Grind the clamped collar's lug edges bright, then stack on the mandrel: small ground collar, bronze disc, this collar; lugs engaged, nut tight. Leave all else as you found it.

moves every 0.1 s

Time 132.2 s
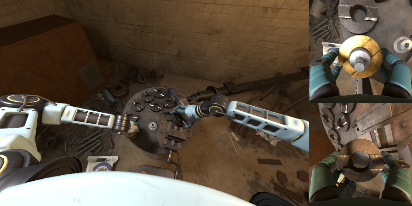C554 R538627318450584521561551440090t519447632i519553632m481552632r481448632e623565257 L464658313495596527599500515090t519553631i519446631m481449632r481550632e400568291 E509554

R494486497494514532500e509505476 Li502549493m502546493r502455493
R494486497494514532500e507507477 Li502549493m502546493r502455493
R494486496494515532500 Li502549493m502546493r502455493
R494486496494515532500 Li502549493m502546493r502455493
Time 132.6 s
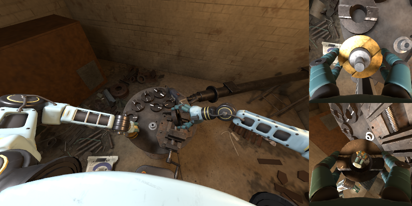C554 R535622318425562525528563428090t519447632i519553632m481552632r481448632e626567249 L464658313495596526599500515090t519553631i519446631m481449632r481550632e400568291 E509554

R494487496493515532500 Li502549493m502546493r502455493
R493488497493514532500 Li502549493m502546493r502455493
R492488497494514532500 Li502549493m502546493r502455493
R491488496494514532500 Li502549493m502546493r502455493
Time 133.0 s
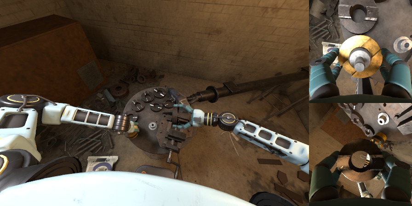C554 R532618317412533534491560420090t520447632i519553631m481552632r481448632e626574241 L464658313495596526599500515090t519553631i519446631m481449632r481550632e400568291 E509554

R492489496494513530500 Li502549493m502546493r502455493
R495491497496509521500 Li502549493m502546493r502455493
R498494498498505511500 Li502549493m502546493r502455493
Ri501451493m501451493r501547493 Li502549493m502546493r502455493
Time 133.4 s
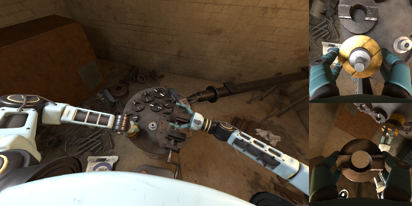C554 R531615317411511544466549420090t520447632i519553631m481552632r481448632e622583234 L464658314495596527599500515090t519553631i519446631m481449632r481550632e400568291 E509554

Ri501451493m501451493r501547493 Li502549493m502546493r502455493
Rt498528500i501451493m501451493r501547493 Li502549493m502546493r502455493
Ri501451493m501451493r501547493 L499501498t499476500i502538497m502535497r502465497
Ri501451493m501451493r501547493 Lt499492501i501513501m501512501r501488501
Ri501451493m501451493r501547493 Lt500501500i500499500m500499500r500501500
Ri502451493m502451493r502547493 Lt500503500i500497500m500497500r500503500
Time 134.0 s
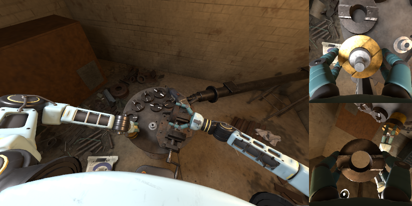C554 R531615317411511544466549420090t519447632i519553631m481552632r481448632e622584234 L464658314495596527599501515094t519555631i519444631m481446632r481553631e400568291 E509554

Ri502451493m502451493r502547493 Lt500504500i500496500m500496500r500504500
Ri502451493m502451493r502547493 L500500499t500508500i500493500m500492500r500509500
Ri502451493m502451493r502547493 Li500495500
Ri502451493m502451493r502547493 Lt499503500m500496500
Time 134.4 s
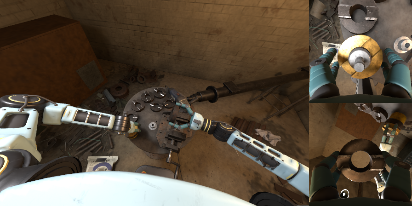C554 R531615317411511544466549420090t519447632i519553631m481552632r481448632e622584234 L464659314495596527599501515109t519563631i519438631m481439632r481561631e400568291 E509554

Ri502451493m502451493r502547493
Ri502451493m502451493r502547493
Ri502451493m502451493r502547493
Ri502451493m502451493r502547493
Ri502451493m502451493r502547493 L499498499
Ri502450493m502451493r502547493 L499493499
Ri502450493m502451493r502547493 L499486498
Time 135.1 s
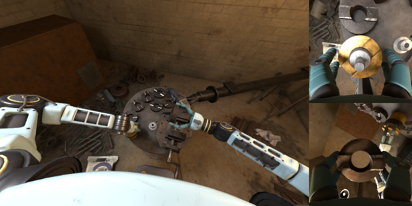C554 R531615317411511544466549420090t519447632i519553631m481552632r481448632e622583234 L464657314495596527599501515109t518562631i519437631m481438631r481562631e400568291 E509554

Ri502450493m502451493r502547493 L500471498
Ri502450493m502451493r502547493 L500458499e490480497
Ri502450493m502451493r502547493 L502452500500501497500
Ri502450493m502451493r502547493 L505454501501503494500
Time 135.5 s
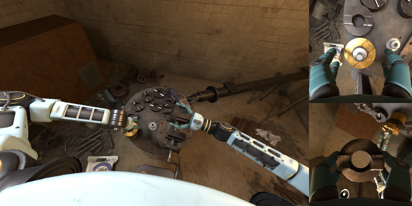C554 R531615317411511544466549420090t519447632i519553632m481552632r481448632e622584234 L464644314497596527599499514109t518562631i519437631m481438632r481562631e397562290 E509554

Ri502450493m502451493r502547493 L512460503502507487500
Ri502450493m502451493r502547493 L520466506504511480500
Ri502450493m502451493r502547493 L525471507505514474500
Ri502450493m502451493r502547493 L527475508506516471500
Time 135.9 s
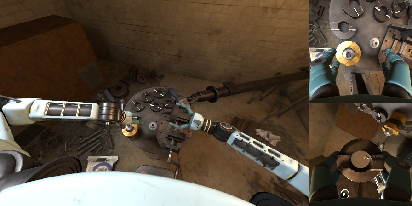C554 R531615317411511544466549420090t519447632i519553632m481552632r481448632e622584234 L472633316523593530597476501108t518562631i519437631m481438632r481562631e390557282 E509554

Ri502450493m502451493r502547493 L528476509506517469500
Ri502450493m502451493r502547493 L529477510506517469500
Ri502450493m502451493r502547493 L529477510506517469500
Ri502450493m502451493r502547493 L529478509505516469500
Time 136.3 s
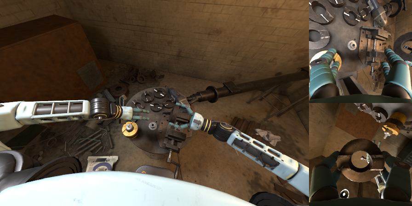C554 R531615317411511544466549420090t519447632i519553632m481552632r481448632e622584234 L483625320559576527581444480108t518562631i519437631m481438632r481562631e385556275 E509554

Ri502450493m502451493r502547493 L526480509505515471500
Ri502450493m502451493r502547493 L524482510505513474500
Ri502450493m502451493r503547493 L523483510506512475500
R500497498i503450493m503451493r503547493 L525483510506512475500
